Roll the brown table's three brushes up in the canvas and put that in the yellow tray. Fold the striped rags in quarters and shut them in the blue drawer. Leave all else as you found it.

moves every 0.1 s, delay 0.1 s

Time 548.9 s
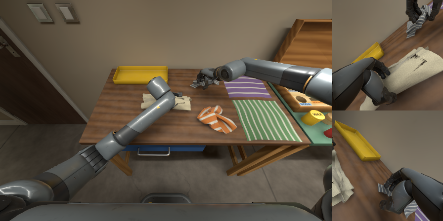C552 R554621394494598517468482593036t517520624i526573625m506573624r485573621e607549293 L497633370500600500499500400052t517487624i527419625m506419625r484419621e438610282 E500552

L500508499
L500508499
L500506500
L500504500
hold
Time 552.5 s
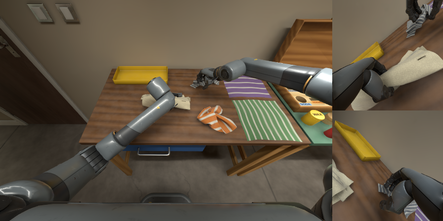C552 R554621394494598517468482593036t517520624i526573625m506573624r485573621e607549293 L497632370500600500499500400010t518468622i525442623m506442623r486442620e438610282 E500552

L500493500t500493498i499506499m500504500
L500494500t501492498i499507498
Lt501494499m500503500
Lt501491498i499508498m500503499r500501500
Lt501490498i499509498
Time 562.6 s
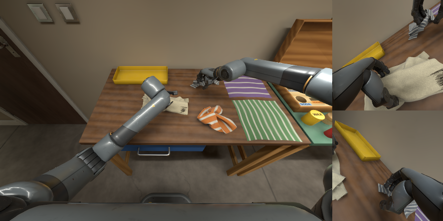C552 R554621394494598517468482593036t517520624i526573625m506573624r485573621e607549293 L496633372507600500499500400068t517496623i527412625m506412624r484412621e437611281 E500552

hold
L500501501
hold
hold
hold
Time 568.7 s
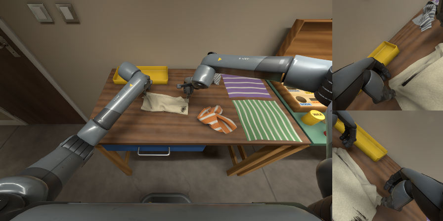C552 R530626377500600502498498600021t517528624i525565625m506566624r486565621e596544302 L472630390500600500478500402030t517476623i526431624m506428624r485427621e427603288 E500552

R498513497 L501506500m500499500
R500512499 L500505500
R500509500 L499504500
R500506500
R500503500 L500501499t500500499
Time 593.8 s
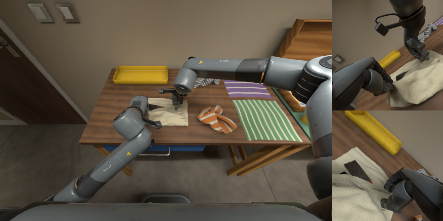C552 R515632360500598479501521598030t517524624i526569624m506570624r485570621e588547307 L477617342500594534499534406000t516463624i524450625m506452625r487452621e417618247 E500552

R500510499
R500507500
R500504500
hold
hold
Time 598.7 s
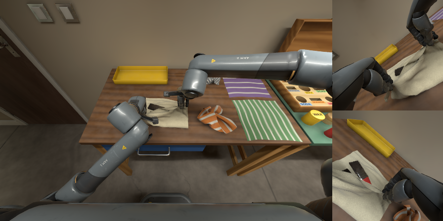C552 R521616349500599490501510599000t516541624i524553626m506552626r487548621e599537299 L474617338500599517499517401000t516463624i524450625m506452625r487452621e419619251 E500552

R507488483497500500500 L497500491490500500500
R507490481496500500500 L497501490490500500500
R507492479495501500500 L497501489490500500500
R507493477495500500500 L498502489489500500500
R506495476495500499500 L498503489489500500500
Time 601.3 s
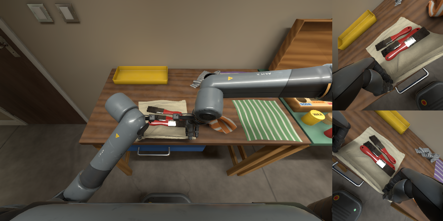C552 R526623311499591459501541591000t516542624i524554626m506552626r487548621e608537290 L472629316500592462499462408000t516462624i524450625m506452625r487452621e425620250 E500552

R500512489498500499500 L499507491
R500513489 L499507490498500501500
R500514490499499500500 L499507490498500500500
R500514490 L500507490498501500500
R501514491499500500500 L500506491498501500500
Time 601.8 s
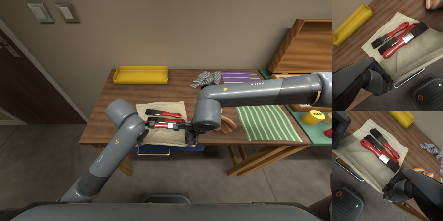C552 R526630306500590457501543590000t516542624i524554626m506552626r487548621e608541292 L472633310499591458499458409000t516462624i524450625m506452625r487452621e424621246 E500552

R501511493 L500504493
R500508496 L499503495499500500500
R500504497 L499502497
hold
hold
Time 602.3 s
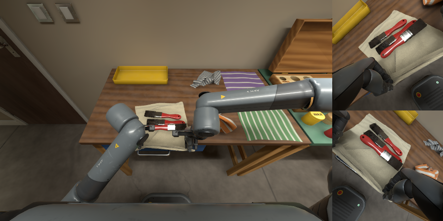C552 R526634303500590457501543590000t516542624i524554626m506552626r487548621e607543292 L472634308499590457499457410000t516462624i524450625m506452625r487452621e423621243 E500552

hold
Rt504527488i499484493m500492495r500503501 Lt504473488i499514494m500505496r500497500
Rt502505496i501505500m500508499r499514502 Lt502494497i500496500m500489501r499486502
Rt501480500i502521500m500520500r497530501 Lt500519500i502479501m500474500r497467502
Rt501470500i503527499m500528499r497530499 Lt501526500i503471499m500467501r497470500
Rt500469501i502523499 Lt500528500i503473499m500477499r498480498
Rt500483499i501511499m500512499 L500500500t500514500i501486499m500489499
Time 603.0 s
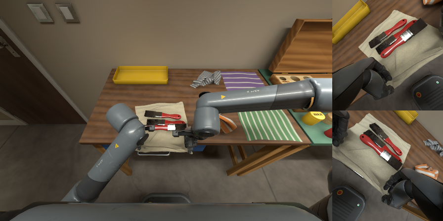C552 R527634303500590457501543590038t517522624i526576626m506575625r485577622e607543292 L472634308499590457499457410039t517480624i526426625m506424626r485421623e423621244 E500552

hold
Rr500501500 Lt500501500i500497500
hold
Li500497500
Li500497500
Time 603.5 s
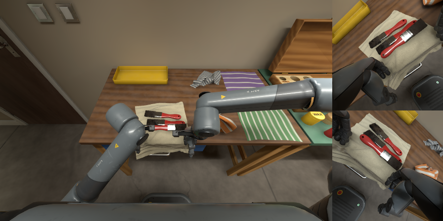C552 R527634303500590457501543590055t517511623i527582625m506582625r484582621e607543292 L472634308499590457499457410054t517489624i527419625m506418625r484417621e423621244 E500552

hold
Li500496500
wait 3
R500497501 L500498500e493496505
R500492501 L499493501e483492512
R500487502 L496487502i500499500e476489517
R500483503501500500500 L494482502502500500500i500502500e474486519
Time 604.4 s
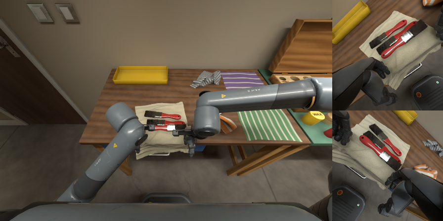C552 R527632304500590457501543590055t517511623i527582625m506582625r484582621e608541291 L471632308499590457499457410056t517489624i527415625m506418625r484417621e417618248 E500552

R499481505503500500500 L494480503504500500500e479487515
R500481506505500500500 L493481506505500500500e488492509
R500483509506500500500 L492483509506500500500e496497505
R500484513507500500500 L491484512506500500500e502501502
R500485515506500500500 L490485515506500500500e506503502
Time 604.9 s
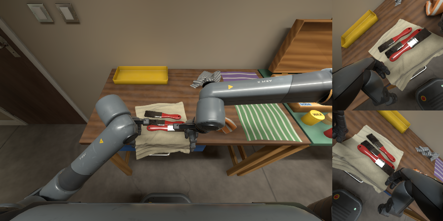C552 R527622308500593464501536593055t517511623i527582625m506582625r484582621e609536289 L467622312499594465499465406055t517489624i527417625m506418625r484417621e412615253 E500552

R500486518506500500500 L488486516506500500500e504502502
R500488518506500500500 L489489515506500500500
R500492514505500500500 L491492513505500500500
R500496508 L494496508
R500498504 L498498503
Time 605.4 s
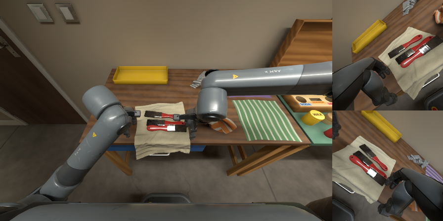C552 R527616317500597474501526597055t517511623i527582625m506582625r484582621e609534288 L462616320499597474499474403055t517489624i527417625m506418625r484417621e412614254 E500552

hold
hold
hold
R495501502503500500500t500502501i500499500m500499500r500496500 L499501501501500500500t500495500i500505500m500505500r500505500
R489503505507500500500t500508500i500496500m500498500 L497501504503500500500
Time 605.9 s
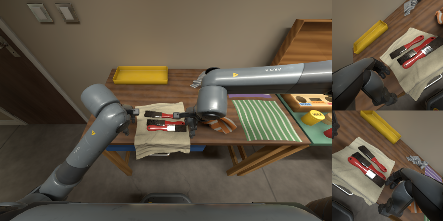C552 R526616318500597476501524597055t517511623i527582625m506582625r484582621e608534289 L462616321499597475499475403053t517488624i527418625m506419625r484418621e412614254 E500552

R484505508511501500500t500503500i500498500r500498500 L496502506504500500500i500505500m500506500r500505500
R481506509513501500500t500504500i500498500m500498500r500499500 L495502507504500500500t500496500i500504500r500504500
R480508509514500500500t501512498i499493499m500495499 L494502508504501500500t500495499m500502499
R481509509514501500500t500502500i500498500m500499500 L495502508504501500500t500499500m500501500
R482510509513501500500t500497500m500499500 L495502508504500500500t500498500i500502500m500501500
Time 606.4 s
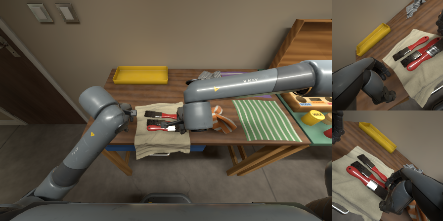C552 R517620324500600499502501600038t517522623i526576624m506578624r485579621e599538299 L459617325499598482498482402040t517481623i526425625m506425624r485424621e409614252 E500552

R482512509513500500500 L495502508504500500500t500501500i500501500m500499500
R482514509512500500500 L495502508505501499500m500499500
R482516509510501500500 L495502507505501499500
R485517506508501500500 L495502507504500500500
R490516504507500500500 L495502508504500500500
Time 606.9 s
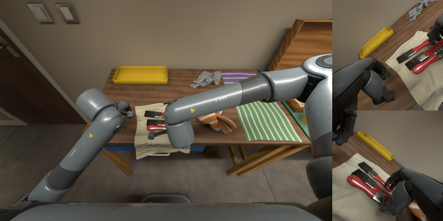C552 R507628329501598519503481598046t517516623i526578625m506578625r485579621e586547308 L457619329500599490497490401040t517482623i526426625m506424625r485424621e407613249 E500552

R496514502 L495502508505501500500m500501500
R500511501 L495502507505501500500
R501510500 L495502507504500500500
R500510500 L495502507504500500500
R500507500 L496502506504500500500
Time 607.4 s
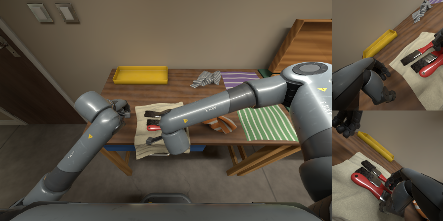C552 R506635330501598522503478597046t517516623i526578625m506578625r485579621e582552309 L454620334500600498496498400040t517482623i526426625m506425625r485424621e405612246 E500552

R500504500 L498501504
L499500502501500500500
hold
hold
R501499501494500500500
R501499501489500500500
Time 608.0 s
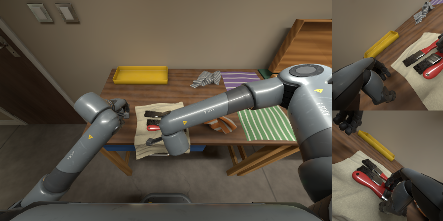C552 R506636330501598521503479598046t517516623i526578625m506578624r485579621e583552309 L453620335500600500496500400040t517482623i526426625m506425625r485424621e405612245 E500552

R500499501489500501500
R500499500492500501500
R500500498494500500500
R500501495
R500502493498500500500
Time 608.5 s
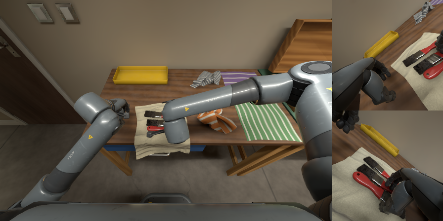C552 R506635329500600506503494600046t517516623i526579625m506578625r485579621e585550308 L453620335500600500496500400040t517482623i526426625m506425625r485424621e405612245 E500552

R500502492498500500500
R500502491497500500500
R500502490497500500500i500498499
hold
R501501497
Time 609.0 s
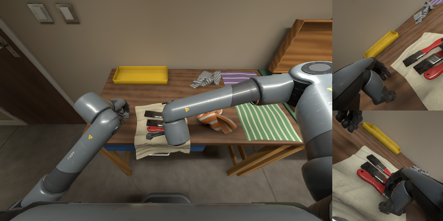C552 R506635325500600502503498600046t517516623i526577624m506579624r485579621e586550308 L453620335500600500496500400040t517482623i526426625m506425625r485424621e405612245 E500552

Ri500501500
Ri500501501
hold
hold
hold
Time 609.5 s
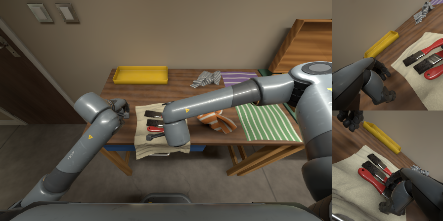C552 R506635325500600502503498600046t517516623i526578625m506578625r485579621e586550308 L453620335500600500496500400040t517482623i526426625m506425625r485424621e405612245 E500552

R499502500499501500500
R498503501499503500500
R498504500499503500500
R499504500499503500500
R499504499499503500500
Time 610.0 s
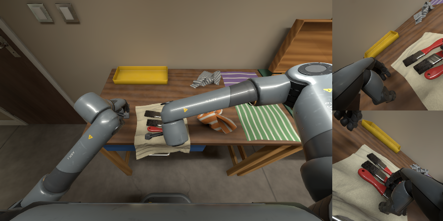C552 R506636325500600501507499600046t517516623i526578625m506578624r485579621e584552308 L453620335500600500496500400040t517482623i526426625m506425625r485424621e405612245 E500552

R499503499
R500502500500501500500
R500501500
hold
hold
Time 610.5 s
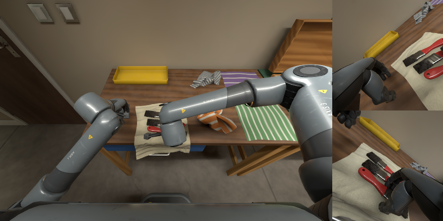C552 R505638325500600500510500600046t517516623i526578625m506578624r485579621e583553309 L453620335500600500496500400040t517482623i526426625m506425625r485424621e405612245 E500552

Rt500502500i500497500m500497500r500497500
R500500501t500505500i499495500m500495500r500495500
R500500502i499494500r500495500
Rt500504500i499494500m500495500r500495500
R500500502t500503500i499494500m500495500r500494500
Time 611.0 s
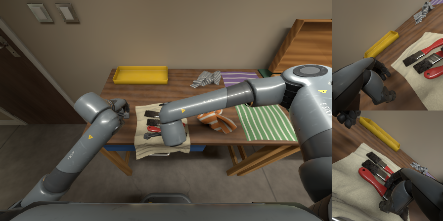C552 R505638325500600500509500600037t517520623i526573625m506573624r485574621e583552309 L453620335500600500496500400040t517482623i526426625m506425625r485424621e405612245 E500552

Rt500503500i499494499m500495500r500494500
Rt500499500i500499499m500495500r501494500
Rm500495500r501494500
Rt500503500i500498500m500500499
Rt500508499i500495500m500500499
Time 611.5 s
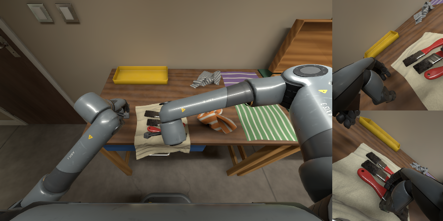C552 R505638326500600500509500600033t517519624i526569624m506567625r486564621e583552309 L453620335500600500496500400040t517482623i526426625m506425625r485424621e405612245 E500552

Rt501512498i499493499m500499499
Rt501512498m500497500r500497499
Rt501512498i499493498
Rm500497499
Rm500497499
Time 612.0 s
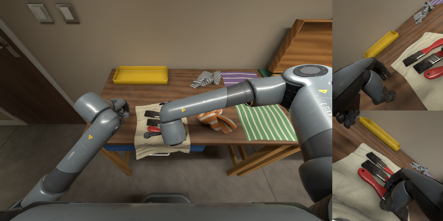C552 R505638326500600500510500600031t517521623i525568625m506567625r486564621e583552309 L453620335500600500496500400040t517482623i526426625m506425625r485424621e405612245 E500552

hold
hold
R500498500
R500496500
R500494500
R500492500
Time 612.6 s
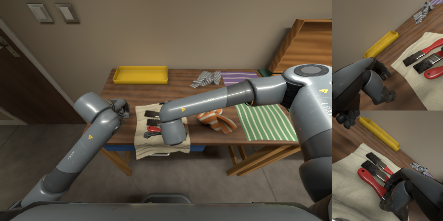C552 R505637325500600500509500600031t517521624i525568625m506567624r486563621e584552309 L453620335500600500496500400040t517482623i526426625m506425625r485424621e405612245 E500552

R500491500
R500491500
R500493500
R500495500
hold
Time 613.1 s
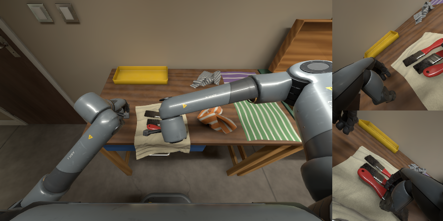C552 R505633326500600500510500600031t517521624i525568625m506567624r486563621e584549308 L453620335500600500496500400040t517482623i526426625m506425625r485424621e405612245 E500552

R500499500
hold
hold
R505494501 Lt500499500i500501500r500502500
R511488502500499500500 Lt500494500i500503500m500502500
R518484503500498500500 Lt500499500i500501500m500501500
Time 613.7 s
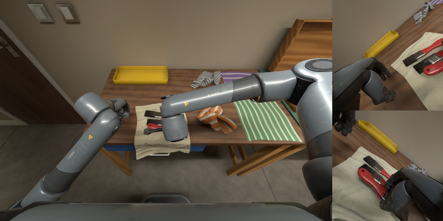C552 R508630326500600500509500600031t517521624i525568625m506567624r486563621e587547307 L453620335500600500496500400038t517480623i526427625m506426625r485426621e405612245 E500552

R523482503500497500500 L502500500t500494500i500503500m500502500
R525485504500497500500 L508501501500501500500t500501500i500499500m500501500
R526490504500498500500 L516501502500502500500i500499500
R527493505500498500500 L524502502500502500500
R528494505500497500500 L530503503500503500500
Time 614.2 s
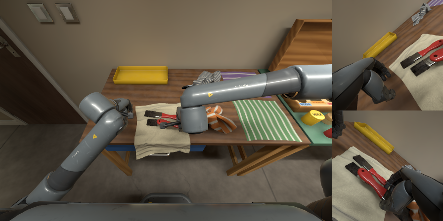C552 R521623328500600500504500600031t517521624i525568625m506567624r486563621e602539297 L459621336500600500494500400036t517479623i526427625m506427625r485426621e408613249 E500552

R529494504499497500500 L534504503500503500500
R530494504499498499500 L535504502500503500500
R530495504500498499500 L534503501500504500500
R531496504500497500500 L534503501500504500500
R533498504500497500500 L534504501500504500500
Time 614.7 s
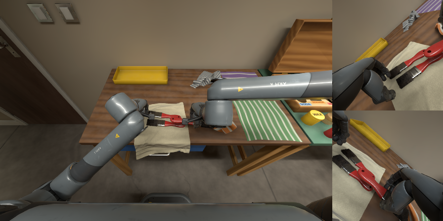C552 R539620330500600500498500600031t517521624i525568625m506567624r486563621e615534281 L480623337499600500486500401036t517480623i526427625m506427625r485426621e416615258 E500552

R532498504500498500500 L534504500500504500500
R526499503500498500500 L533505500500503500500
R518499502 L531506501500503499500
R509500501 L530509501500503499500
L529512500501502500500
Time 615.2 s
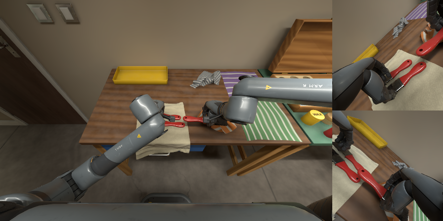C552 R549620332500600500496500600031t517521624i525568625m506567624r486563621e620531269 L496626337500600500481500402036t517480623i526427625m506427625r485426621e425617266 E500552

L524517500
L518519500e506501502
L510514500
L503507500500501499500
hold
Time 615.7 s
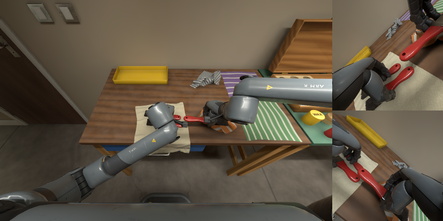C552 R549620332500600500496500600031t517521624i525568625m506567624r486563621e620531269 L504634337500600501480500402036t517480623i526427625m506427625r485426621e429617266 E500552

L499501500
hold
hold
L500502499
L499504498
L499506498
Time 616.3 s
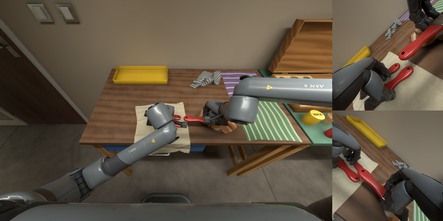C552 R549620332500600500496500600031t517521624i525568625m506567624r486563621e620531269 L504635337500600500480500402036t517480623i526427625m506427625r485426621e428617266 E500552

L500506499
L500506500
L500505500
L500503500
Lm500499500
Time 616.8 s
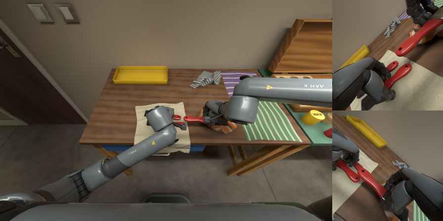C552 R549620332500600500496500600031t517521624i525568625m506567624r486563621e620531269 L504637337500600501480501402036t517480623i526427625m506428625r485426621e428617265 E500552

hold
hold
L500501501500498500500t500496500i500505500m500505500r501506500
L500501501500497500500
L500501501499496500500t500496500i500505500m500505500r501506499
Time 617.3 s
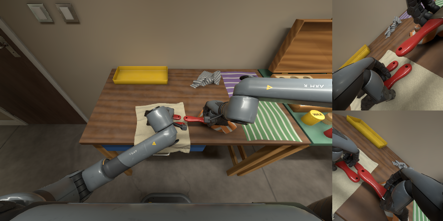C552 R549620332500600500496500600031t517521624i525568625m506567624r486563621e620531269 L504638337500600501482501402030t517477623i526430625m506431624r485431622e429618265 E500552

L500500502499497500500t500497500i500505500m500505500r501506499
L500500502500498500500t500497500i500505500m500505500r501506500
Lt500501500i500505500m500505500r500499500
Li500505500m500499500r500498500
Lt500498500i500501500m500501500r500501500
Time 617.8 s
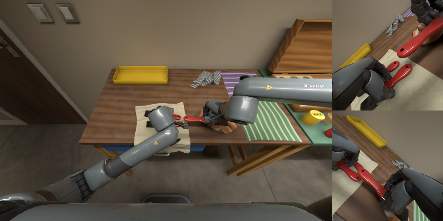C552 R549620332500600500496500600031t517521624i525568625m506567624r486563621e620531269 L504638338500600500485500401026t517478624i525436625m506435625r486433621e430618265 E500552

Lt500493499i500502499m500502499r500501500
Lt501489498i500504498m500504499r500502499
Lt501487497i500506498m500505498r500502499
Lm500504499
Lt501488498r500501500
